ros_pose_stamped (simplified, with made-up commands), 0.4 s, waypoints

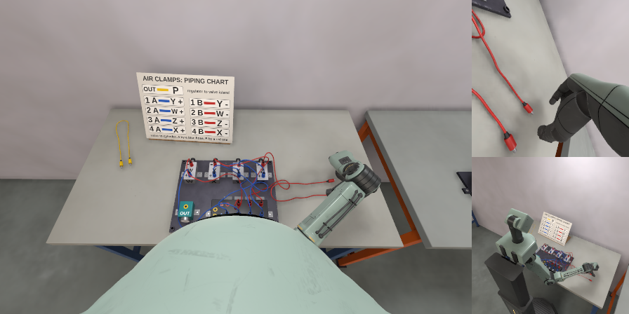R 528 -428 60, 10 -46 -88, 98 19 1, 37, tips 19 17 149, 19 93 150, 8 53 89, -13 49 79. Base. Head 0 56. Camera 101 0 811, 56 0 -83, 0 -100 0
pose: {position: {x: 0.5283, y: -0.4276, z: 0.0605}, orientation: {x: 0.617, y: 0.749, z: -0.148, w: 0.188}}
gripper: {position: 0.0372}
thumb: {thumb_x: 0.0193, thumb_y: 0.0166, thumb_z: 0.1489}
index: {index_x: 0.0192, index_y: 0.0931, index_z: 0.1502}
middle: {middle_x: 0.0081, middle_y: 0.0525, middle_z: 0.0891}
ring: {ring_x: -0.0134, ring_y: 0.0486, ring_z: 0.0793}
base: {forward: 0.0000, left: 0.0000, turn_left: 0.000}
head: {pan: 0.001, tilt: 0.977}

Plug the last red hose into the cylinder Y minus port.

pose: {position: {x: 0.5259, y: -0.4212, z: 0.0540}, orientation: {x: 0.608, y: 0.738, z: -0.181, w: 0.230}}
gripper: {position: 0.0166}
thumb: {thumb_x: 0.0194, thumb_y: 0.0317, thumb_z: 0.1489}
index: {index_x: 0.0196, index_y: 0.0804, index_z: 0.1502}
middle: {middle_x: 0.0081, middle_y: 0.0523, middle_z: 0.0888}
ring: {ring_x: -0.0134, ring_y: 0.0487, ring_z: 0.0793}
base: {forward: 0.0002, left: 0.0000, turn_left: 0.000}
